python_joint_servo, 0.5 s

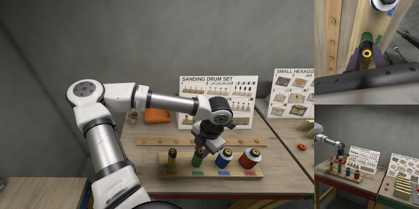R joints -37 103 88 133 79 83 -36, 542 -176 134, 0 1 -100, -86 -51 -1, 29. Torso joints 673. Base. Head 0 41. Camera 254 0 633, 75 0 -66, 0 -100 0
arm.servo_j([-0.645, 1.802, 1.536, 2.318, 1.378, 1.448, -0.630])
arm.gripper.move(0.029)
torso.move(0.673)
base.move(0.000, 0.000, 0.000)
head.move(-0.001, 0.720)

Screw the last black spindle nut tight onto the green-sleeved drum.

arm.servo_j([-0.647, 1.724, 1.513, 2.319, 1.414, 1.514, 0.417])
arm.gripper.move(0.000)
head.move(-0.002, 0.720)
